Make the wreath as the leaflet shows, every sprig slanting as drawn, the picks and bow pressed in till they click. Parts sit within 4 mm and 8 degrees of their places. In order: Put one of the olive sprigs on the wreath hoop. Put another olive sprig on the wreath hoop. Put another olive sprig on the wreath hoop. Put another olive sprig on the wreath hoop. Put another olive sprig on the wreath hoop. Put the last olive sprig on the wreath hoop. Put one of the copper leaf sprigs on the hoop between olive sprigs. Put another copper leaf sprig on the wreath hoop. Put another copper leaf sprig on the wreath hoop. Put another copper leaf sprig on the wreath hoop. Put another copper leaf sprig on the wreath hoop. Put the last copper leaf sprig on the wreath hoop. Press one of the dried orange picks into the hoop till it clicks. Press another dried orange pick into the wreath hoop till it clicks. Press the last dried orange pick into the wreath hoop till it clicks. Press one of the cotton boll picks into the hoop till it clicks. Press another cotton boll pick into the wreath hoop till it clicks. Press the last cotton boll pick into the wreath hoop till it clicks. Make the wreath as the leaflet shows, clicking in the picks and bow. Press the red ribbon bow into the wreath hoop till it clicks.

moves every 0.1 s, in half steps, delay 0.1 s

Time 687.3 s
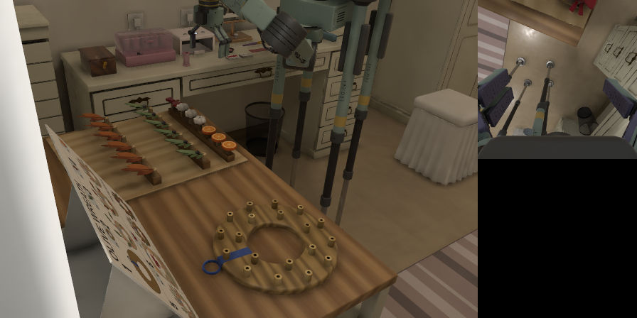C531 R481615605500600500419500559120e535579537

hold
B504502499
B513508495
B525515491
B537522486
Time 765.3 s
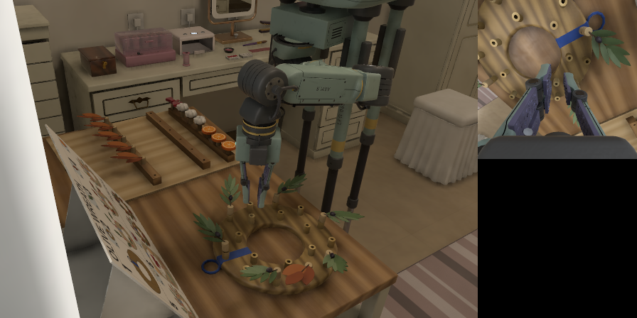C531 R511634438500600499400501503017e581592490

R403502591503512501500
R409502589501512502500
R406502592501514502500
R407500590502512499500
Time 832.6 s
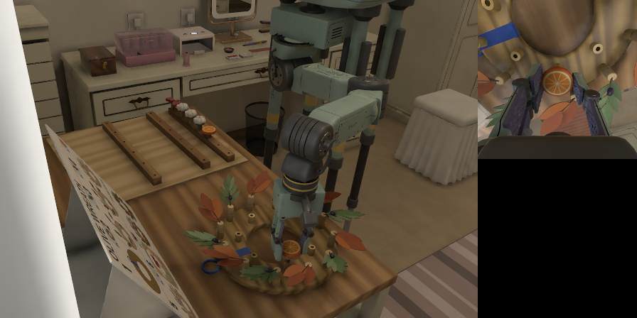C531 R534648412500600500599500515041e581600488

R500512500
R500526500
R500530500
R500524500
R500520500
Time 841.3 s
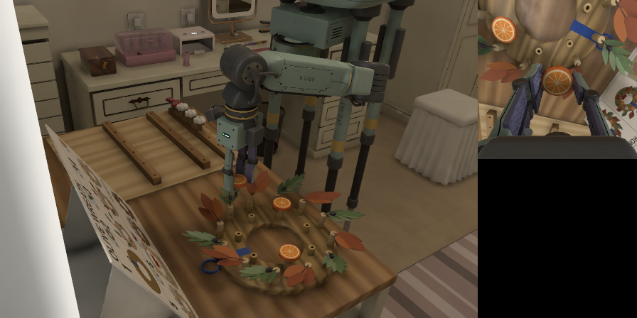C531 R507630437500600502437501422041e577591488

R506510472
hold
hold
hold
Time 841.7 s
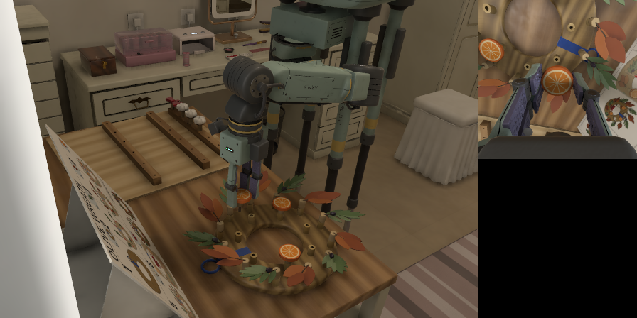C531 R509632431500600500436500423041e576592488

R500540500
R500574500
R502576499
R502548499
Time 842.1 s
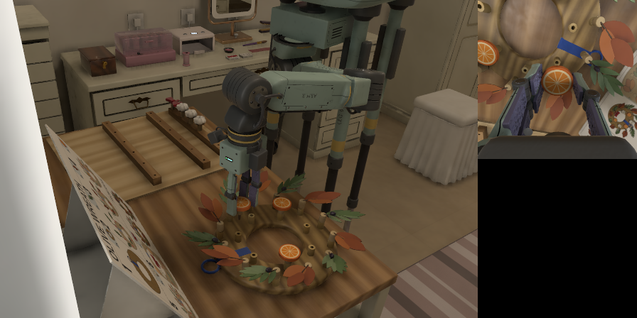C531 R508641431500600500436500423041e578597487

R501528502
R500518500
R500512500
R500508500
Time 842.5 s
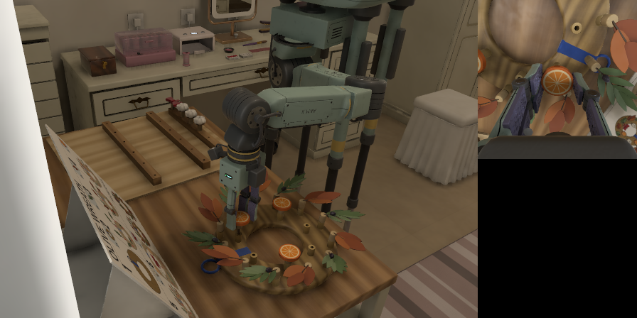C531 R509647431500600500437500423041e579600487

R500506500
hold
R499502498
hold
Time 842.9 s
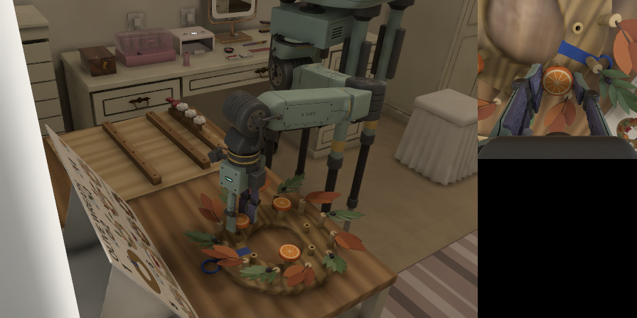C531 R509648431500600500437500423041e579600487

R499502498
R497514499
R497526499
R497530499
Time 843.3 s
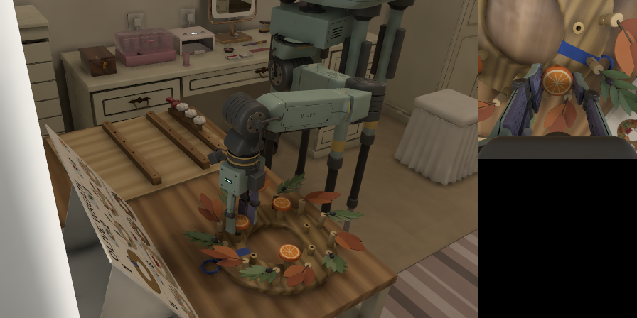C531 R509651431500600500437500423041e579601487

R500524500
R500520500
R500518500
R500510500
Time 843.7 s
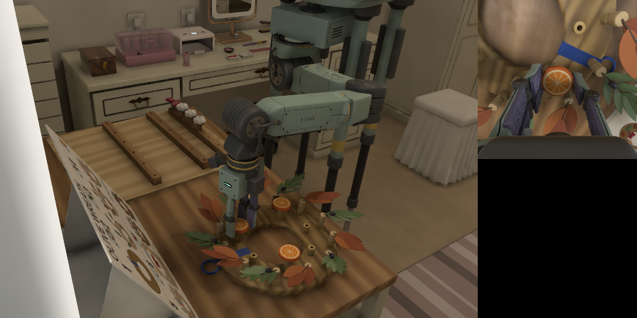C531 R509652431500600499436499423041e579602487

R500500500
R500496500
R500494500
hold
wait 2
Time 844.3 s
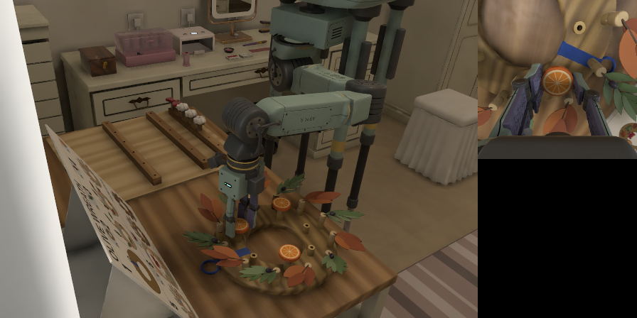C531 R509652431500600499437499423041e580602487

R500494500502500499510
R500494500502500499506
hold
hold
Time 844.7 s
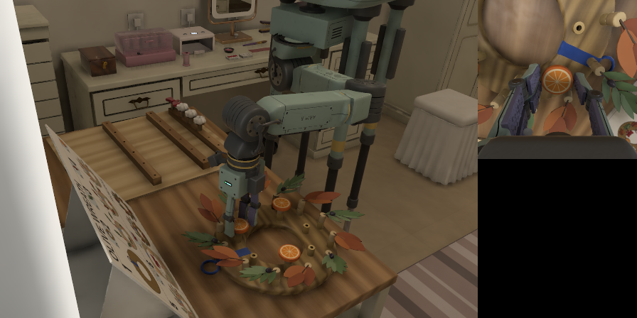C531 R509651431500600500437500423047e579601487

R498492501
R498472501
R500442500
R502408499
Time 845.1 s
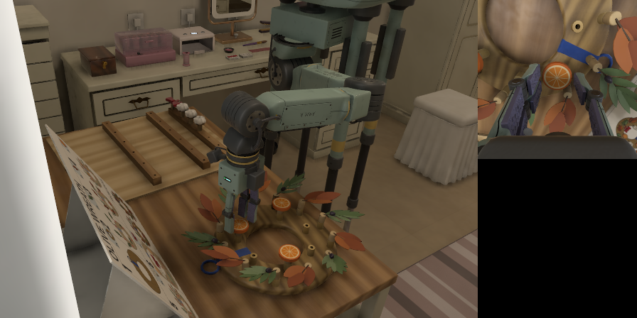C531 R508645431500600500437500423048e578598487

R495414524500502500500
R483454565500506500500
R475492599500510500500
R470502618500514500500
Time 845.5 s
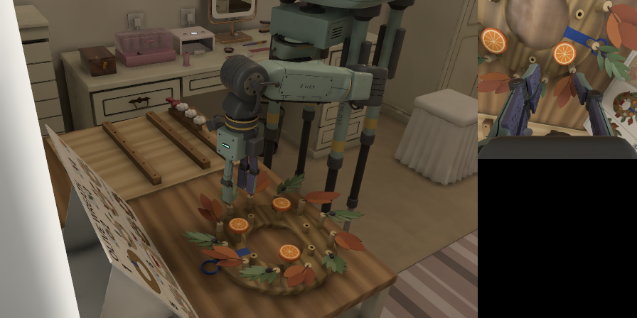C531 R505633443500600499434499425047e581592490

R468502623502516499500
R467502626502518499500
R468502623502518499500
R468502628503518501500
